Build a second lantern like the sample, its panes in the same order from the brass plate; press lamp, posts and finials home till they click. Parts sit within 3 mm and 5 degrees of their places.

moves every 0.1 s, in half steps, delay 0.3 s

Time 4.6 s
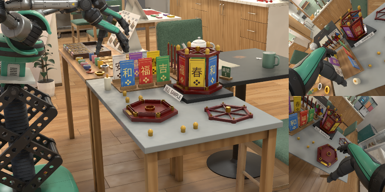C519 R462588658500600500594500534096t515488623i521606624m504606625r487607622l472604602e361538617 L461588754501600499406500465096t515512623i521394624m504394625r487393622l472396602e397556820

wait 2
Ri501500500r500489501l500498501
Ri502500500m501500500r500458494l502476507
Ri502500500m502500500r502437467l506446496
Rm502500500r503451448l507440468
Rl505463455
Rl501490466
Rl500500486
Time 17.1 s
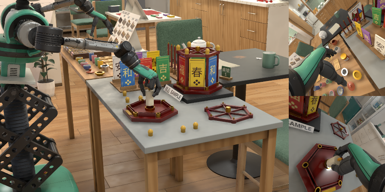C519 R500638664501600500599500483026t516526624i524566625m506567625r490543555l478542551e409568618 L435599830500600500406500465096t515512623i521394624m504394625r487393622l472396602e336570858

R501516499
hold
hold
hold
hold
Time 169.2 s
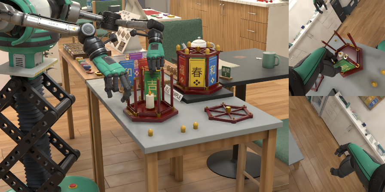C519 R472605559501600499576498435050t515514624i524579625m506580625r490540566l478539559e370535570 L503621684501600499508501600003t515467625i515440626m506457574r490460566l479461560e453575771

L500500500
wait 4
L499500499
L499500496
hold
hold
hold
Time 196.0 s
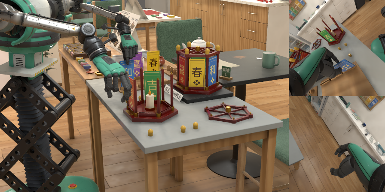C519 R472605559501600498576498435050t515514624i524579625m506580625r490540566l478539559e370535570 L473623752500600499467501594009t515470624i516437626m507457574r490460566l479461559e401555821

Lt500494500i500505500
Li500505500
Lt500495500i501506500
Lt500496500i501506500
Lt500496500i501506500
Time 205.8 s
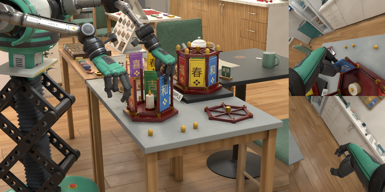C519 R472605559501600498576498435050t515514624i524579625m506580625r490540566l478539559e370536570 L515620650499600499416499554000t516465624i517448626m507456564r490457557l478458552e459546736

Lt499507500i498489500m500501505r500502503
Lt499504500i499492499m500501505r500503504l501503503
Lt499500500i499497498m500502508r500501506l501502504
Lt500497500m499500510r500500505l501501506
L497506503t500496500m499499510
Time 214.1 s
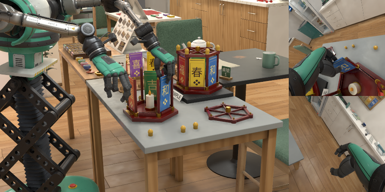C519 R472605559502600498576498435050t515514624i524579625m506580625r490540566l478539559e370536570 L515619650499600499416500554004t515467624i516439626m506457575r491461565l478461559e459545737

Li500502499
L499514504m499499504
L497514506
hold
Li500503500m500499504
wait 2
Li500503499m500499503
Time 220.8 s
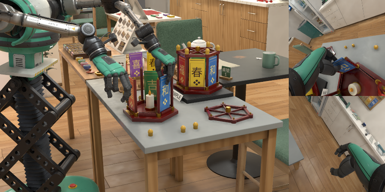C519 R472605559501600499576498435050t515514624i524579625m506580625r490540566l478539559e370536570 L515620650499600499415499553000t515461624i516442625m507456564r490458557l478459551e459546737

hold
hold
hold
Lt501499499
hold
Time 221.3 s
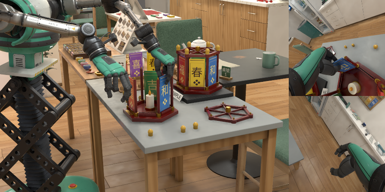C519 R472605559501600499576498435050t515514624i524579625m506580625r490540566l478539559e370536570 L515620651498600499415499553000t515461624i516443624m507455564r490458557l478459551e459546737

hold
hold
Lt500498500m499500500
L501502499
L503502497i500501500
hold
hold
Lm501501500
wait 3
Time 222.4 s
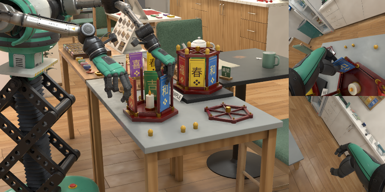C519 R472605559501600499576498435050t515514624i524579625m506580625r490540566l478539559e370536570 L515620650498600499415499553000t515461624i516443625m506455564r490458557l478459551e459546737

hold
hold
L500496500t500500499i500499499m500499500
L500492500
L503486500
L503484500
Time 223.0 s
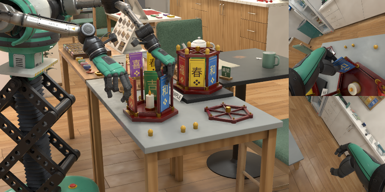C519 R472605559501600499576498435050t515514624i524579625m506580625r490540566l478539559e370536570 L515620650498600499415499553000t515461624i516443625m507456564r490458557l478459551e459546737

L503484500t500501501i500499501
L501486501
Lt500502501m500501501r500500501l500500501
Lt500505500i500499500m499501505r500502503
Lt500506500i500498500m499500505r500502506l501502505
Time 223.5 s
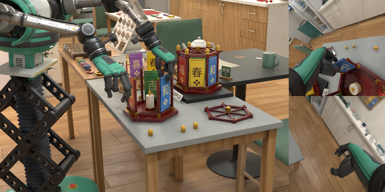C519 R472605559501600499576498435050t515514624i524579625m506580625r490540566l478539559e370536570 L515618650498600499415499553000t515461623i516441624m507455564r490458557l478459551e459545737

Lt500496501i500502501m499500509r500501508l501502507
L500498500t500496501i500502501
Lt500495500i500504500l500500503
Lt500494500i500506500
hold
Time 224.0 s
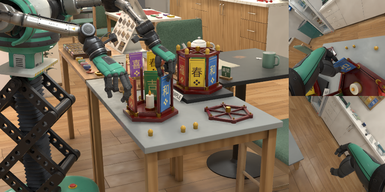C519 R472605559501600499576498435050t515514624i524579625m506580625r490540566l478539559e370536570 L516617650498600499415499553003t515466624i516439625m506456570r490460563l479461556e459545737

Lt500497499i500502499
Lt500493497i501506497m500500499r500500499l500500499
Lt501491496i502509496m501500497r500500497l501500497
L500500500
Lm500500497r500500497l501499497
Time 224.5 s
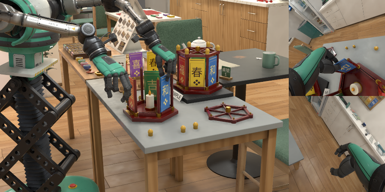C519 R472605559501600499576498435050t515514624i524579625m506580625r490540566l478539559e370536570 L516616650498600499415499553000t515460626i516443626m506456574r490460566l479461559e459545737

L500496500m500500497r500500497
L500492500m500500497l500500498
L500488500m500500497r500500497l500500498
L500488500
Lm500500497r500499497l500499498
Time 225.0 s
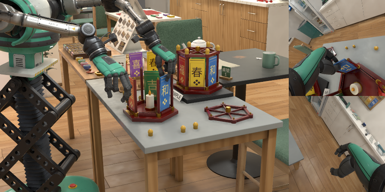C519 R472605559501600499576498435050t515514624i524579625m506580625r490540566l478539559e370536570 L516616650498600499415499553000t515459624i517444625m506456570r490460561l479460555e459545737

hold
Lm500500497
Lm500499498r499499499l500499499
L499498501
hold
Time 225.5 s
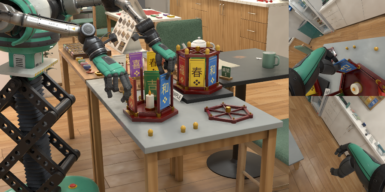C519 R472605559501600499576498435050t515514624i524579625m506580625r490540566l478539559e370536570 L516615650498600499415499553000t515459624i517444625m506456565r491459558l479459552e459544737

hold
hold
L499500501499502496500
L497502506496504493500
L496502507494504491500
hold
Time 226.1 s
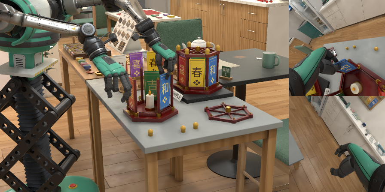C519 R472605559501600499576498435050t515514624i524579625m506580625r490540566l478539559e370536570 L516615650498600499415499553000t515459624i517444625m506455564r490458557l478458552e459544738

L497500503497502497500
hold
hold
hold
hold
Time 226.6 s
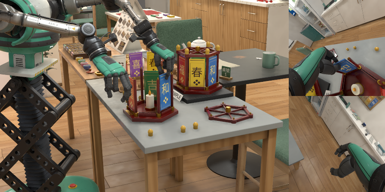C519 R472605559501600498576498435050t515514624i524579625m506580625r490540566l478539559e370536570 L515615651503600496417505555000t515459624i517444625m506455564r490458557l478458552e459543741

L499500499
L500502497
L500504497
L500504500
L499506501t502491497r500499499e499494496
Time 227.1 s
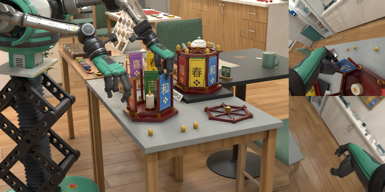C519 R472605559501600499576498435050t515514624i524579625m506580625r490540566l478539559e370536570 L515615651503600496417505556000t515459624i517444625m506455564r490458557l478458552e459543741

L499510501e500500494
L499512499e500502492
L500514500e500506497
L499512501e501508499
L499514501e501508499
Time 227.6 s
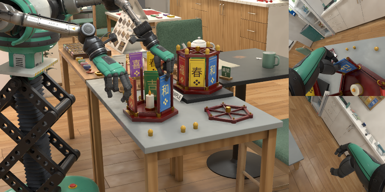C519 R472605559501600498576498435050t515514624i524579625m506580625r490540566l478539559e370535570 L515617651503600496417505556000t516459624i517444625m506455564r490457556l478458551e459543740

hold
hold
hold
hold
L500494500
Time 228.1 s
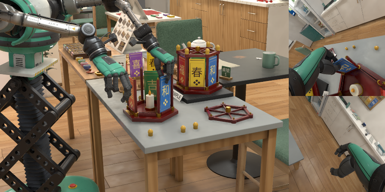C519 R472605559501600498576498435050t515514624i524579625m506580625r490540566l478539559e370535570 L515619651503600496417505556000t515459624i517444625m506455564r490457556l478458551e459544740

L500488500
L500488500
hold
hold
hold
hold
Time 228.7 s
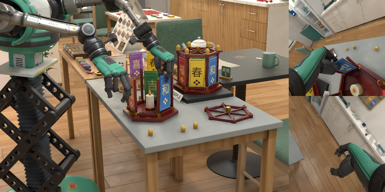C519 R472605559501600499576498435050t515514624i524579625m506580625r490540566l478539559e370535570 L515618651503600496417505556000t516459624i517444625m506455564r490457556l478458551e459544740

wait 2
L499498499503502497500
L499496499506502494500
L497496497506502494500
L499498499504502496500e500504500
L499498499e500508506
hold
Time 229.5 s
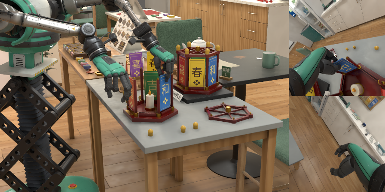C519 R472605559501600498576498435050t515514624i524579625m506580625r490540566l478539559e370535570 L515617651505600497418506556000t516459624i517444625m506455564r490457556l478458551e459543739

hold
hold
hold
L500500500500502500500
L500502500
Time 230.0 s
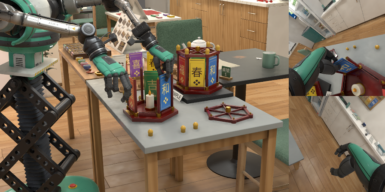C519 R472605559501600498576498435050t515514624i524579625m506580625r490540566l478539559e370535570 L515617651507600499418506557000t516459624i517444625m506455564r490457556l478458551e459544739

L500504500
L499504501
L499506501
L500510500t502492498
L500512500
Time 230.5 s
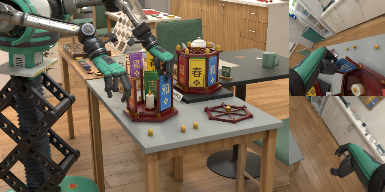C519 R472605559501600498576498435050t515514624i524579625m506580625r490540566l478539559e370535570 L515618650507600499419506558000t516459624i517444625m506455564r490457556l478458551e459544739

L500514500
L499510501
L500508500
hold
hold
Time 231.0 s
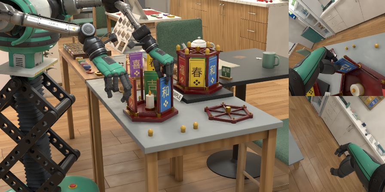C519 R472605559501600499576498435050t515514624i524579625m506580625r490540566l478539559e370535570 L515620651507600499419506558000t516459625i517444625m506455564r490457556l478458551e459546739

hold
L500502500499498499500
L500506500499494499500
L500508500500494500500
L500506500
hold
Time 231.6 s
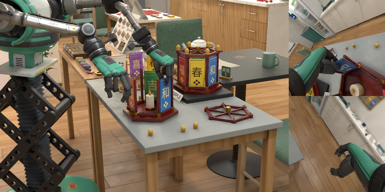C519 R472605559501600499576498435050t515514624i524579625m506580625r490540566l478539559e370535570 L515621650507600499419506558000t516459625i517444625m506455564r490457556l478458551e459547739

Lt501494498i500506498
Lt500498499i500502499
Lt500501500i500499500
Lt500501500
Lt500502500i500498500
Lt500502500i500498500
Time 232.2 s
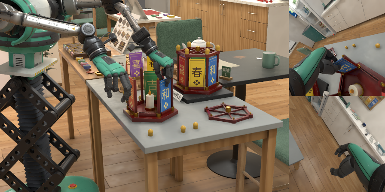C519 R472605559501600498576498435050t515514624i524579625m506580625r490540566l478539559e370535570 L515623650507600499417506555000t515460625i516443625m507455564r490457556l478458551e459547738

Lt501504500i500496500
Lt500505500m500500502r500501502l500501501
Li500499500m500502504r500501504l500502504
Li499501500m500503505r500501503l500501503
Li499501500m500502505r500501506l501502503
Lm500501504l501502503
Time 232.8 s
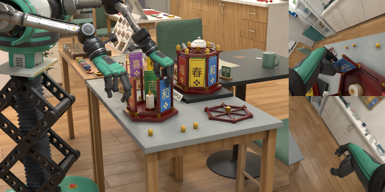C519 R472605559501600498576498435050t515514624i524579625m506580625r490540566l478539559e370535570 L515623650507600499417506555001t516464625i516440625m507455564r490457556l478458551e459547738

L501498499r500501505
Lm500500502r500500502
Lm500499502r500500502l500500501
L500500500r500500501
Ll500499501
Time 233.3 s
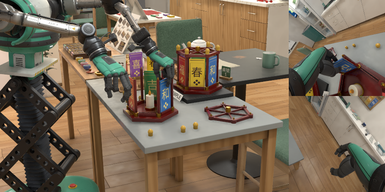C519 R472605559501600499576498435050t515514624i524579625m506580625r490540566l478539559e370535570 L515623650507600499417506555003t515467625i516439625m507458571r490460564l479462557e459547738

Lm500499501
Ll501499501
hold
L500488500t500504500i500496500l500500501
L500470500
L501448501e499470507
L499432501e497460508
L494432514500502500500
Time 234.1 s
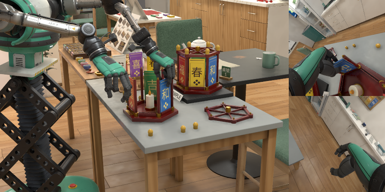C519 R472605559501600499576498435050t515514624i524579625m506580625r490540566l478539559e370535570 L516622650507600499417506555005t515468625i516439625m507456574r490460566l479461559e459547738

L486444534501504501500
L476460564501508501500
L466470587500512503500
L458476603500514503500e482468613
L454482610501514504500
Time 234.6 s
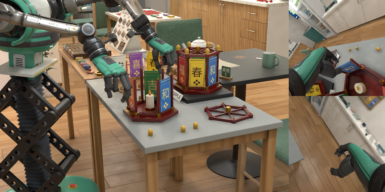C519 R472605559501600499576498435050t515514624i524579625m506580625r490540566l478539559e370535570 L514608653507600499418506557010t515471625i516436625m507456574r490460566l478461560e459539743

L453486611503516503500
L453492614501516504500
L453492614501516504500e446502619
L453494614501516504500e439506609
L453496614501516504500e429516607
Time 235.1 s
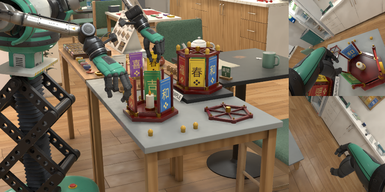C519 R472605559501600499576498435050t515514624i524579625m506580625r490540566l478539559e370535570 L505602677507600499425506565010t515471625i516436625m507456574r490460566l478461560e454533771

L453498614501516504500e420528604
L453500614501516504500e413534594
L453500614503516503500
L454502613501516504500
L454502613501516504500
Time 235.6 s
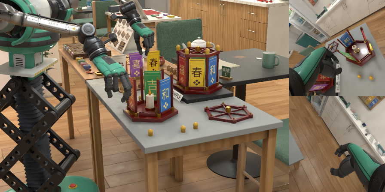C519 R472605559501600499576498435050t515514624i524579625m506580625r490540566l478539559e370535570 L493601706505600499434504575010t515471625i516436625m507456574r490460566l478461560e438536799

L453504614500516503500
L451506613500516503500
L453508614501516504500
L454510613501516504500
L454512613503516503500e405558504
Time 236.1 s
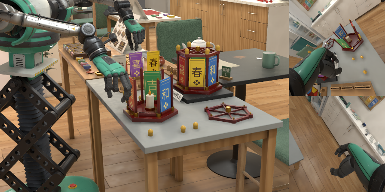C519 R472605559501600499576498435050t515514624i524579625m506580625r490540566l478539559e370535570 L482601734504600499444503583010t515471625i516436625m507456574r490460566l478461560e412550818

L454512613503516503500e412554497
L454516613501516504500e428548490
L456522614501516504500e435536488
L460528602501514504500e449526488
L466532585501512504500e462518490
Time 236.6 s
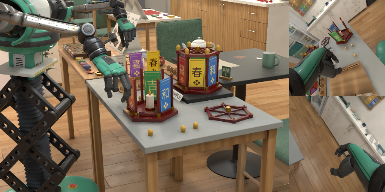C519 R472605559501600499576498435050t515514624i524579625m506580625r490540566l478539559e370535570 L472603759503600499455503589010t515471625i516436625m507456574r490460566l478461560e387565822

L477534556500508503500
L489534531501504501500
L497528511
hold
hold
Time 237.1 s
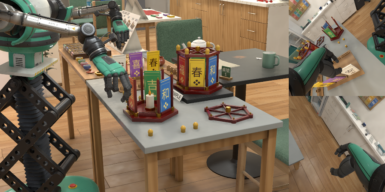C519 R472605559501600499576498435050t515514624i524579625m506580625r490540566l478539559e370535570 L462609783501600498465502594010t515471625i516436625m507456574r490460566l478461560e375572819

hold
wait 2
L499510496
L500522492
L501536493
L500544497
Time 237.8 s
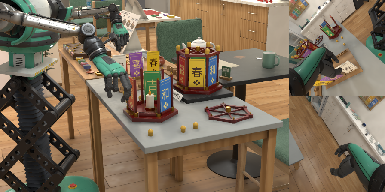C519 R472605559501600498576498435050t515514624i524579625m506580625r490540566l478539559e370535570 L461613786501600499466501594010t515471625i516436625m507456574r490460566l478461560e374572819

L500542500e501506499
L500532500500500500500
L500516500
hold
hold
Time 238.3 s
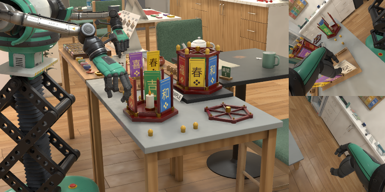C519 R472605559501600498576498435050t515514624i524579625m506580625r490540566l478539559e370535570 L462622784500600499466501594010t515471625i516436625m507456574r490460566l478461560e374572819

Lt500495500i500502500
Lt500493500i500505500
hold
Lt499494500i500505500
Lt500495500i501505500
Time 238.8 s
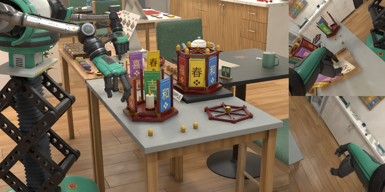C519 R472605559501600499576498435050t515514624i524579625m506580625r490540566l478539559e370535570 L462624784500600499466501594007t515468625i516437625m507456574r490460566l478461560e374573819

Lt500495500i501505500
Lt500495500i500505500
Lt500496499i500503499
Lt501492497i501508497m500500498r500500498l501500498
Lt501491496m500500497r500500497
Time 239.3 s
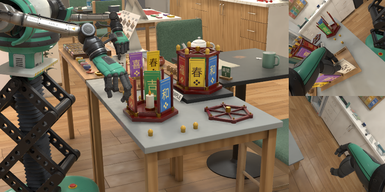C519 R472605559501600498576498435050t515514624i524579625m506580625r490540566l478539559e370535570 L462624784501600499466501594000t515461625i516443626m507456574r490460566l478461560e374573819

Lt501490497i502510497m500500497r500500497l501500497
Lm500500497r500500497
Lm500500497r500500497l501500497
Li501509497m500500497r500500497
hold
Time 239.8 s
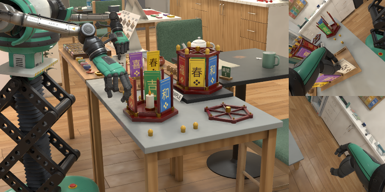C519 R472605559501600498576498435050t515514624i524579625m506580625r490540566l478539559e370535570 L462624785500600499466501594000t515460625i516444626m507456571r490460564l479461557e374573819

Lm500500497r500500497l500499498
L500490500
L500474500m500500497r500499498
L500454500m500499498l500499499
L500442500
L507438490500496500500r499499499e510500501
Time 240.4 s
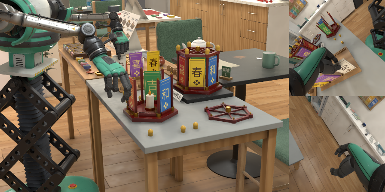C519 R472605559501600498576498435050t515514624i524579625m506580625r490540566l478539559e370535570 L462624785500600499466501594000t515460625i516444626m507456566r490460559l479460553e374573819

L514442472500490500500
L527444448500480500500
L539444428500470500500m500500499r500498499l500499499
L546444413500464500500
L549446404500462500500
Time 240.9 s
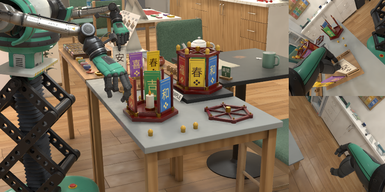C519 R472605559501600498576498435050t515514624i524579625m506580625r490540566l478539559e370535570 L463610782501600499464501593000t515460625i516444626m507455564r490459557l479459552e375572819

L549450401499460501500e573458509
L551452401500460500500e583456505
L553456400499460499500
L554458398500458497500
L553460397499458499500
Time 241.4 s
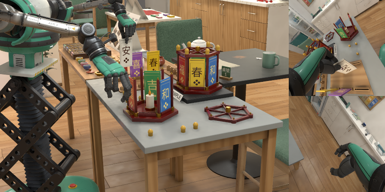C519 R472605559501600498576498435050t515514624i524579625m506580625r490540566l478539559e370535570 L472598764500600500441500581000t515460625i516444626m507455563r490457557l478458551e389563822

L553458397499458499500
L553460397499458499500
L554462398501458499500
L554464398501458499500
L554466398500458497500e594426396
